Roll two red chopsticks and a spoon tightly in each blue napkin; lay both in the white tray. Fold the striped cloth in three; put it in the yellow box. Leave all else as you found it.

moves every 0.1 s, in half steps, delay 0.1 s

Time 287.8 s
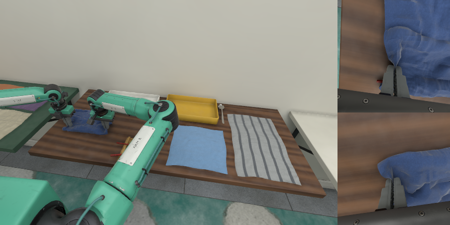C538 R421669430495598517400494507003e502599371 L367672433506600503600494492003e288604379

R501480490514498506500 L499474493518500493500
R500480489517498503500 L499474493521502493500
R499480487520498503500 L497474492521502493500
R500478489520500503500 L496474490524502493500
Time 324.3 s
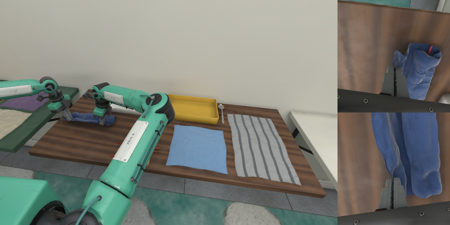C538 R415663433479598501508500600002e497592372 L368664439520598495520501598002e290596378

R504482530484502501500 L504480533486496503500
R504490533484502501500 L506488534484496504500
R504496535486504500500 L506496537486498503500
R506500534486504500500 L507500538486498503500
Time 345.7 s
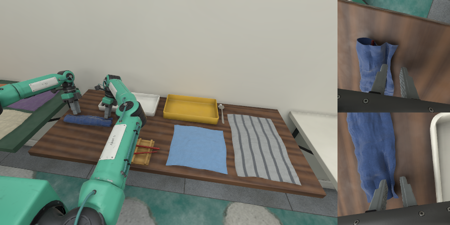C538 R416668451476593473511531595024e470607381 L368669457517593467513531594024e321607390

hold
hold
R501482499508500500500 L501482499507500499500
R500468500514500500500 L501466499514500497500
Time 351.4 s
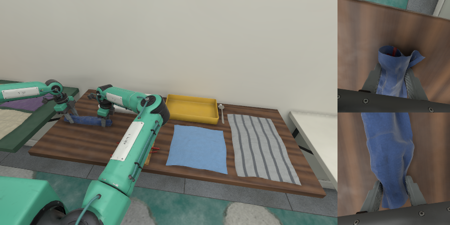C538 R416671441479598503511499599044e492596375 L369672446521598498511500599044e294599381

hold
hold
R500498497500500500497 L500498497500500500497
hold
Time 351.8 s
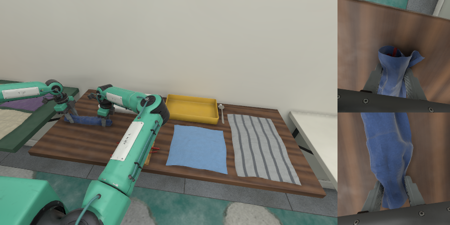C538 R416671441479598503511499599041e492596375 L369672446521598498511500599041e294599381

R500498497500500500497 L501498499500500500497
hold
L500498497500500500497
hold
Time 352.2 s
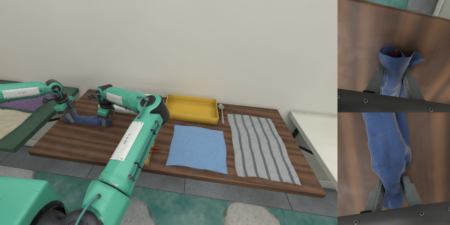C538 R416671441479598503511500599035e492596375 L369672446521598498511500599035e294599381

hold
hold
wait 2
L501498499500500500503
hold
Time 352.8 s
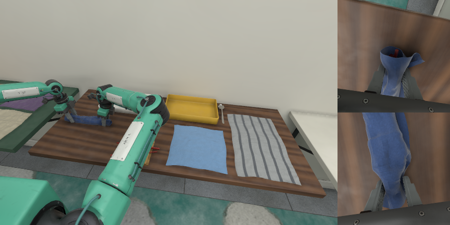C538 R416671441479598503511499599035e492596375 L369672446521598498511500599032e294599381

hold
L500498497500500500497
hold
hold
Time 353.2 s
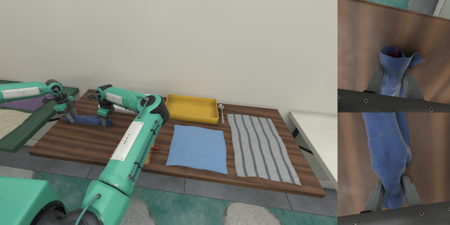C538 R416671441479598503511499599035e492596375 L369672446521598498511500599032e294599381

hold
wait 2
L501498499501500501503
hold
L500498497500500500497
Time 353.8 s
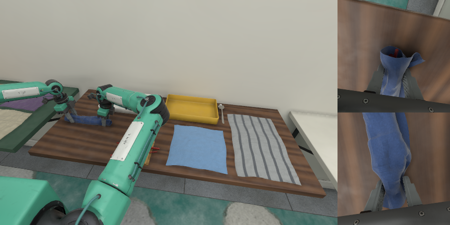C538 R416671441479598503511499599035e492596375 L369672446521598498511500599035e294599381

hold
hold
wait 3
L501498499500500500503
hold
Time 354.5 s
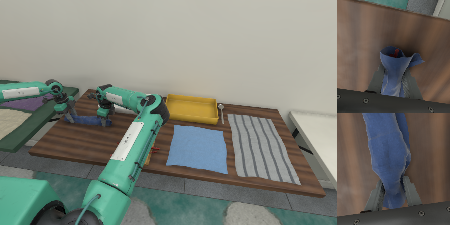C538 R416671441479598503511499599035e492596375 L369672446521598498511500599032e294599381

hold
L500496497500500500497
hold
hold
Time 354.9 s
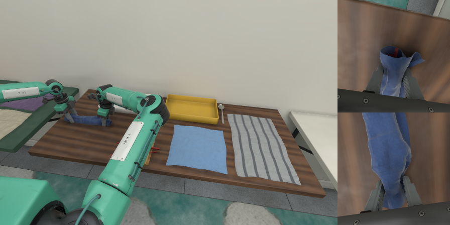C538 R416671441479598503511500599035e492596375 L369672446521598498511500599035e294599381

hold
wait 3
L501498499500500500503
hold
hold
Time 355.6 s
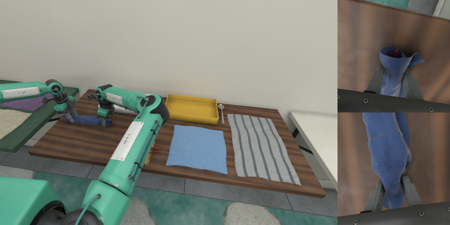C538 R416671441479598503511499599035e492596375 L369672446521598497511500599035e294599381

L500498497501500501497
hold
L501498499500500500500
hold
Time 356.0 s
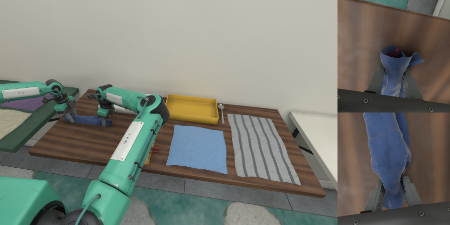C538 R416671441479598503511499599035e492596375 L369672446521598498511500599032e294599381

hold
L500498497
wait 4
R501498499500500500497 L500498497500500500497
R501498499500500500509 L500498497500500500496
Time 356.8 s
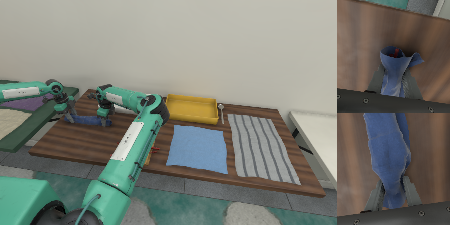C538 R416671441479598503511499599035e492596375 L369672446521598498511500599032e294599381

R500498497500500500497
hold
R501498499500500500497
hold
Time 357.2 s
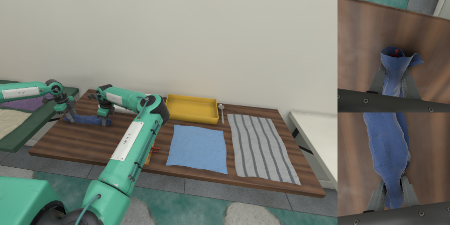C538 R416671441479598503511500599029e492596375 L369672446521598498511500599028e294599381

hold
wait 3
R500498497500500500503
hold
hold
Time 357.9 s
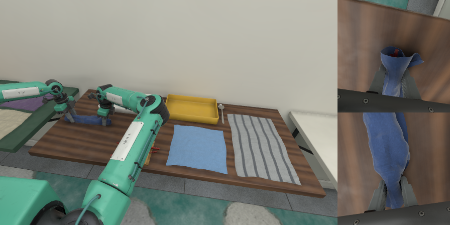C538 R416671441479598503511500599026e492596375 L369672446521598498511500599028e294599381

R501498499501500501497
hold
L501498499
hold
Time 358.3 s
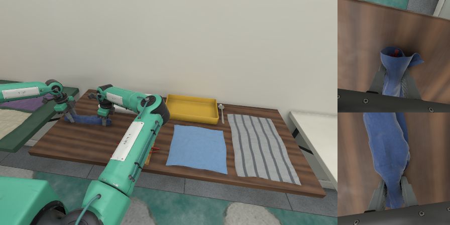C538 R416671441479598503511499599026e492596375 L369672446521598498511500599028e294599381

hold
hold
R500498497500500500503
hold
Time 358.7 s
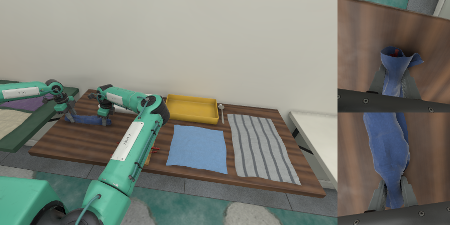C538 R416671441479598503511499599026e492596375 L369672446521598498511500599028e294599381

hold
R501498499500500500497
hold
hold
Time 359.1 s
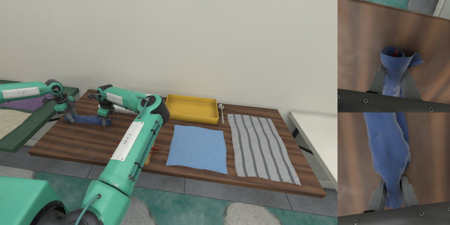C538 R416671441479598503511500599026e492596375 L369672446521598498511500599028e294599381

hold
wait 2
R500498497501500499503
hold
R500498497500500500497
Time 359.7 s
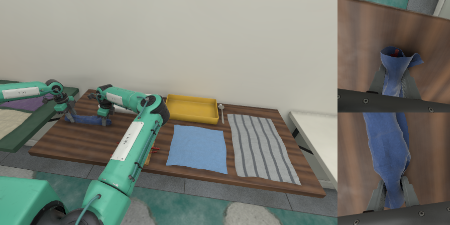C538 R416671441479598503511499599029e492596375 L369672446521598498511500599028e294599381

hold
hold
hold
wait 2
R501498499500500500503
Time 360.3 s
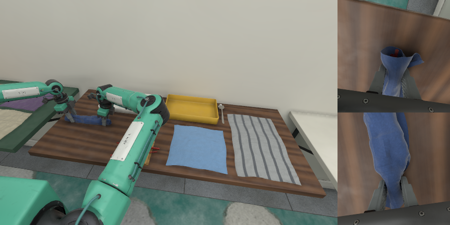C538 R416671441479598503511499599026e492596375 L369672446521598498511500599028e294599381

hold
R501498499500500500497
hold
hold
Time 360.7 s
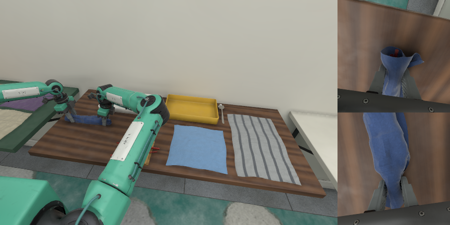C538 R416671441479598503511500599026e492596375 L369672446521598498511500599028e294599381

R500500497
hold
hold
R501498499500500500503
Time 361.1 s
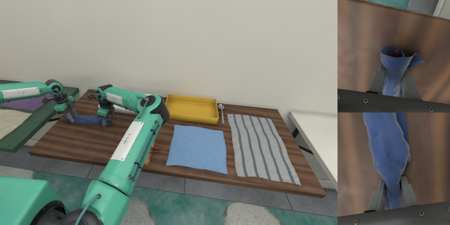C538 R416671441479598503511500599026e492596375 L369672446521598498511500599028e294599381

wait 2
R500498497500500500497
hold
R500498497500500500496
R501498499501500501509 L500498497500500500497
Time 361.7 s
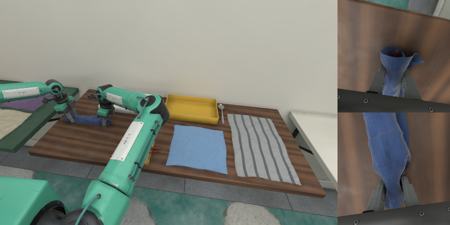C538 R416671441479598503511500599029e492596375 L369672446521598498511500599028e294599381

L500498497500500500509
R501498499500500500497 L501498499500500500497
R500498497
hold
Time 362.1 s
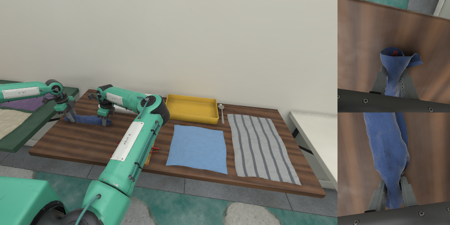C538 R416671441479598503511500599025e492596375 L369672446521598497511500599022e294599381

hold
hold
hold
R501490499 L500488497
R501480499 L500480497
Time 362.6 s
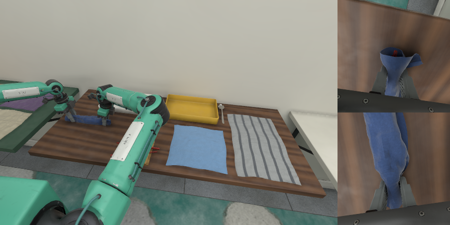C538 R416671441479598503511500599023e492596375 L369672446521598497511500599022e294599381

R500474497 L500474497e506486500
R500472497 L500472500
R501474499 L501472499
R501478499 L500478497
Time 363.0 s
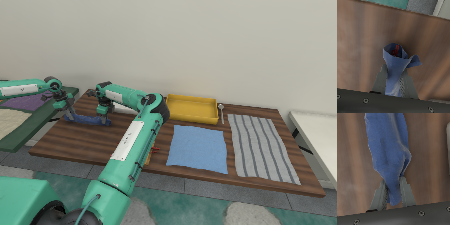C538 R416666441479598503511500599023e492594374 L369667446521598498511500599022e294596381

R500486497 L500486497
R500494497
L501498499
hold
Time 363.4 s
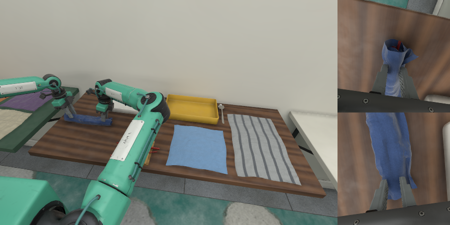C538 R416663441479598503511500599023e493592374 L369664446521598497511500599022e294595380

hold
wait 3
R501498499500500500528 L500504497
R501498499500500500540 L500510497
R500498497500500500540 L501510499
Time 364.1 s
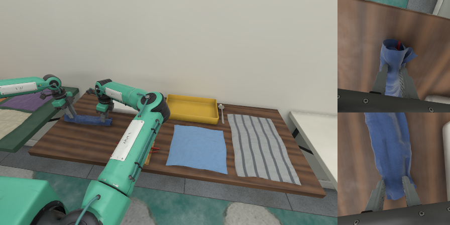C538 R416663441479598503511500599043e493592374 L369665446521598497511500599022e294595380

R500498497500500500530 L501506499500500500528
R501502499 L500502497
R501506499 L500500497501500501540
R500510497e496504501 L500500497501500501534
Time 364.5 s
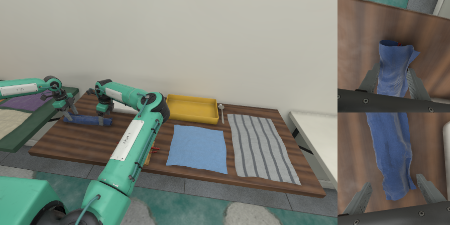C538 R416664441479598503511500599084e492593374 L369667446521598498511500599060e294596381

R500510497 L501498499500500500500
hold
hold
R501498499
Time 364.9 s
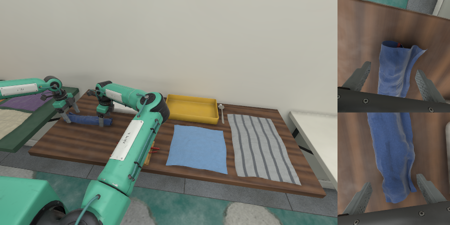C538 R416666441479598503511500599084e492593374 L369667446521598498511500599084e294596381

hold
R501500499500500500496 L501500499500500500496
R501510501 L501510501
R499522504 L500522506
R499524504 L500524506
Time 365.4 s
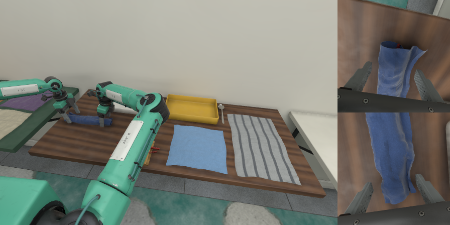C538 R416668441479598502511500599080e492594375 L369669447521598497511500599080e295597381

R500518500 L501516501
L501506499
hold
R501498499
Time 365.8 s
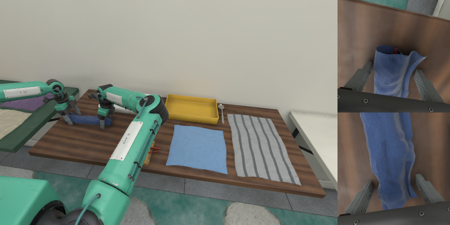C538 R416671442479598502511500599080e491596375 L369672447521598498511500599080e295599382

R501500499501500499495 L500498497500500500495
hold
R500496497501500501495 L501498499500500500495
hold
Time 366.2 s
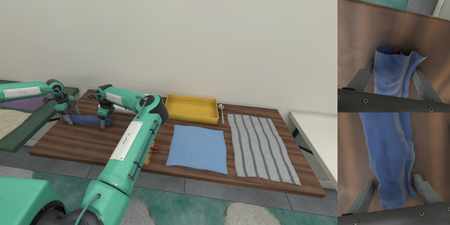C538 R416671442480598503511499599070e491596375 L369672447521598497511500599070e295599382

R501498499500500500496 L501498496500500500496
L500498497
hold
hold
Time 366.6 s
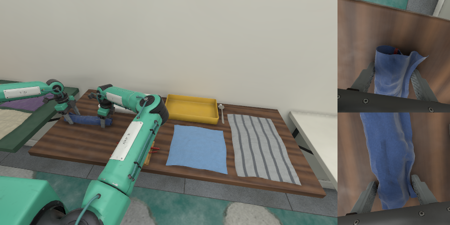C538 R416671442479598503511499599066e491596375 L369672447521598497511500599066e295599382

R500498497500500500495 L503498497500500500495
hold
R501498499500500500495 L500498497501500501495
R501498499
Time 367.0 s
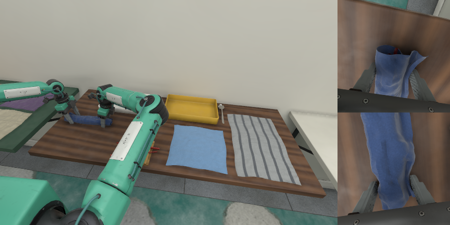C538 R416671442479598503511499599056e491596375 L369672447521598497511500599056e295599382

R500498497500500500497 L500496497500500500497
hold
L500498500
hold
